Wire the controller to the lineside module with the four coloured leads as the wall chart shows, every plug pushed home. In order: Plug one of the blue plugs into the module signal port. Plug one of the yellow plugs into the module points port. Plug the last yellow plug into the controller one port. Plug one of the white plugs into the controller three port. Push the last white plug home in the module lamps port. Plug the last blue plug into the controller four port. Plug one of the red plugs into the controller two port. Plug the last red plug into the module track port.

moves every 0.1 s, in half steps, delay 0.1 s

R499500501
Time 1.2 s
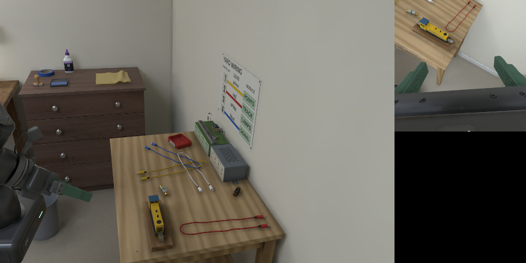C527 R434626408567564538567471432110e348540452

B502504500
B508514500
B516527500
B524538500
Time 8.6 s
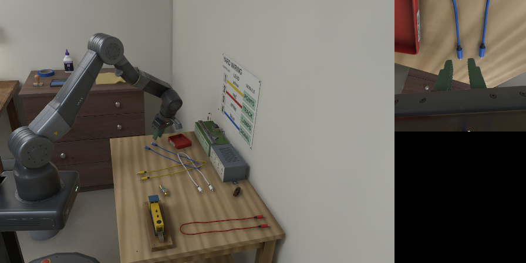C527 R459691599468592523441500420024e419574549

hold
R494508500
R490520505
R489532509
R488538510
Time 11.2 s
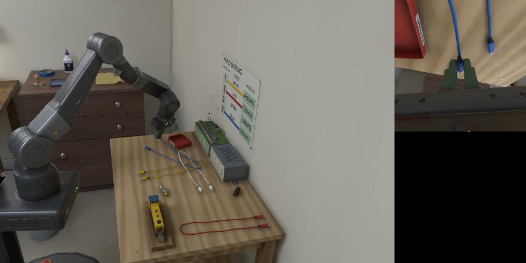C527 R461692603475592531423500436010e418573549

R549482497501572499500
R552490494500570500500
R556492496500570500500
R558496494501572499500
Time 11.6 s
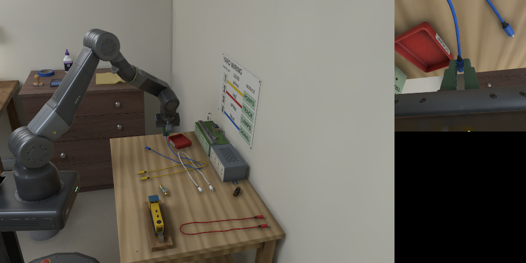C527 R470688603491592539402500478010e417570545

R556500493501572499500
R556502493500570497500
R556504493499570499500
R554508493501572499500
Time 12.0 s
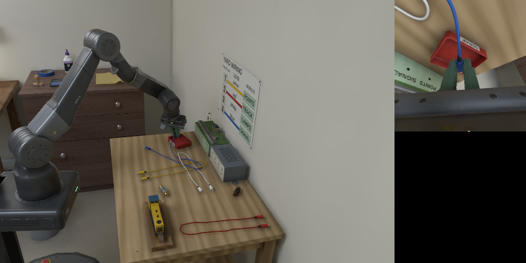C527 R484688601515592537407500537010e417570546

R552510494501572499500
R548514496501570499500
R547516497501570499500
R544520497499564499500
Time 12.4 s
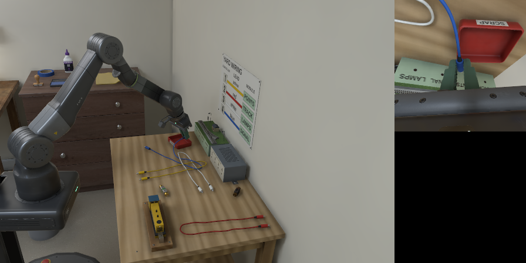C527 R496691601532591525438500579010e419575551

R541520497499552499500
R533520500501532499500
R524516501
R513510501500502500500
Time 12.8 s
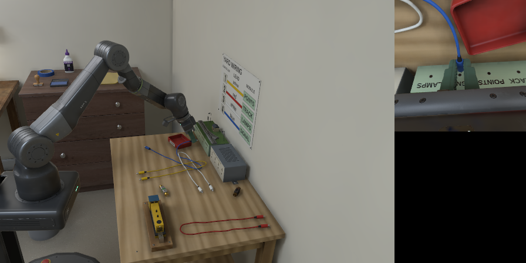C527 R505696601539591511472500596010e423583556

hold
R499498499
hold
hold
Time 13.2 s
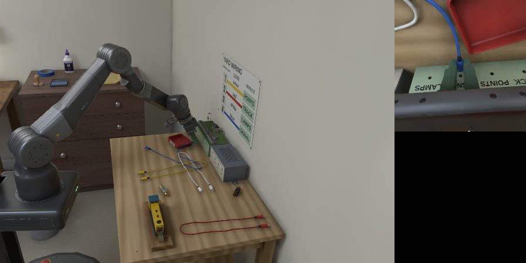C527 R507697601539591511473500596010e424585557

R504496498
R508496500500502503500
R513498501
R513498501500500500500
R513496501
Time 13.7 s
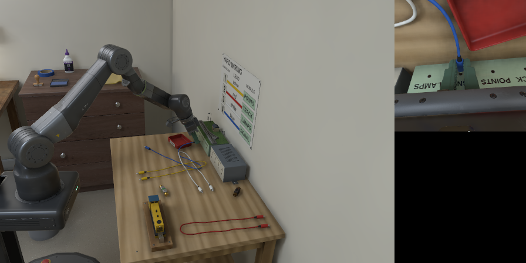C527 R508697601538592511473500596010e425586557

R513496501
R513496504
R514496505
R517496505
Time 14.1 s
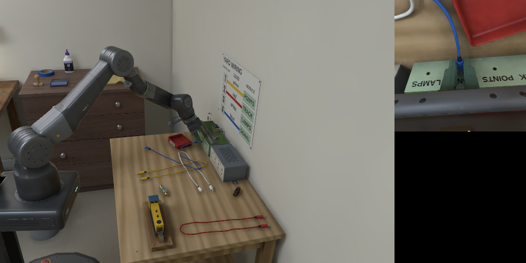C527 R511697602537592510473500596010e427587557

R517496505
R514496505
hold
hold
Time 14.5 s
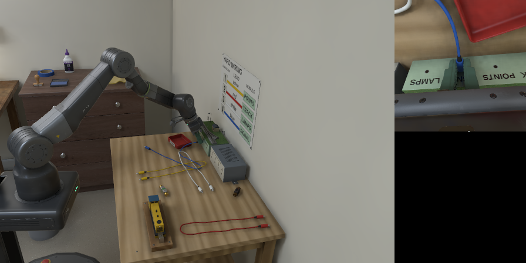C527 R512697602537592510473500596010e428589557

R503496503
R496496502
R494496500
hold
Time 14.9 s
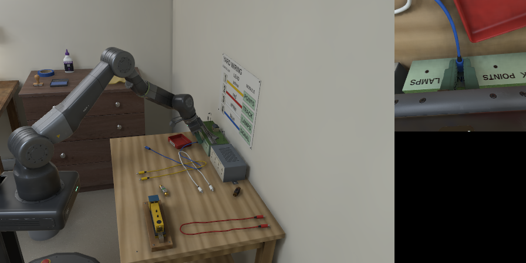C527 R512697602538592510473500596010e427588557

hold
R497496500500500500514
hold
hold
hold
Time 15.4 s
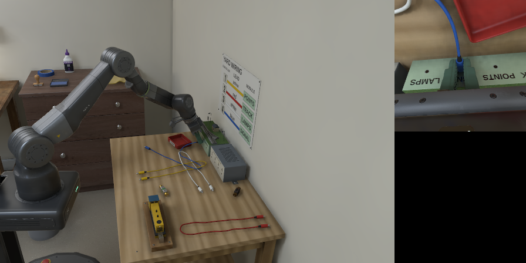C527 R512697602538592510474501596010e427588557

hold
hold
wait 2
R488482492
R477466484500498500500
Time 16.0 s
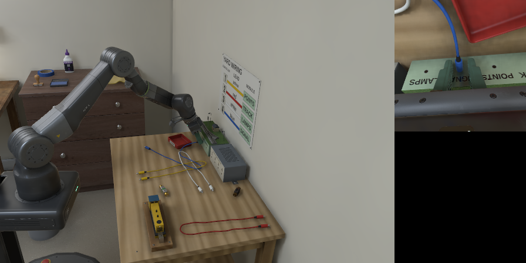C527 R512697603538592510473500596024e427588557

R462458467500488500500
R453460453500474500500
R453468450497452500500
R456480456496434502500
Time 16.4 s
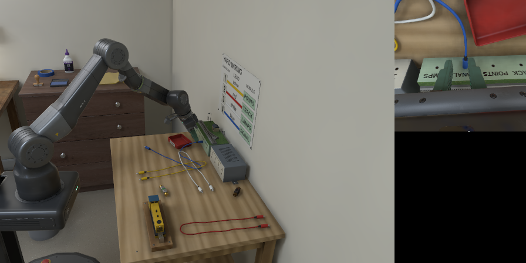C527 R505689596537592514464500593024e422577551

R459488456496428502500
R458490455496426502500
R458492452496424502500
R456492450496424502500
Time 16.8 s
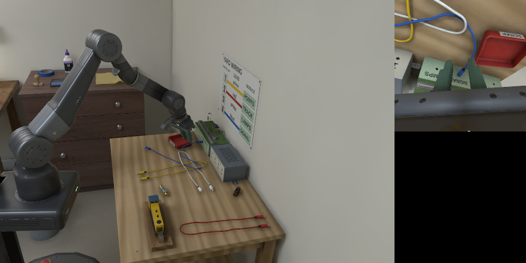C527 R496686587526593527423503564024e419569541

R455496446496426502500
R455498446496426502500
R455498443496424502500
R454500440496424502500
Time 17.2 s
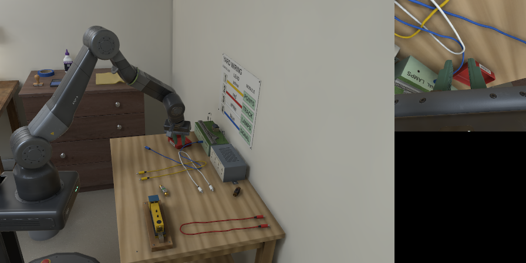C527 R487686576508594534401504513024e420565533

R453502439496424502500
R454502440496426502500
R456502439496426502500
R456502439496426502500
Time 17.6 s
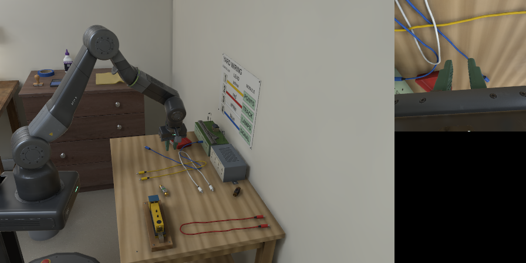C527 R477686563489595531409503458024e421563527

R459504439496426502500
R460504440496426502500
R462506442494424500500
R462506444494424500500
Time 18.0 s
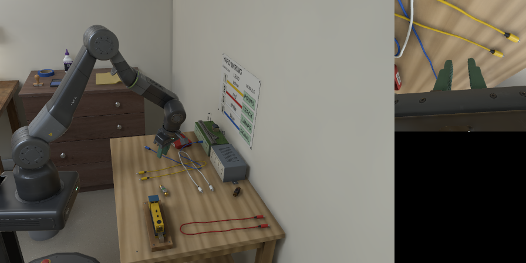C527 R468687550474595517445500416024e422563525

R465508447496426502500
R467510447497428500500
R469514451497434500500
R471516458497444500500
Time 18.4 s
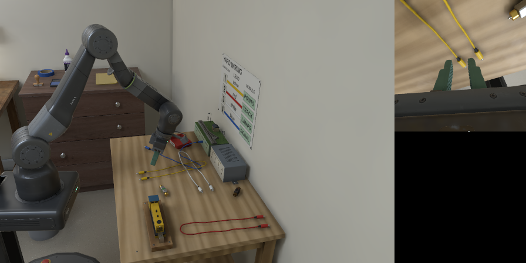C527 R461689539470595498498497400024e420562526

R476520467497464500500
R482522478497484500500
R488514489
hold
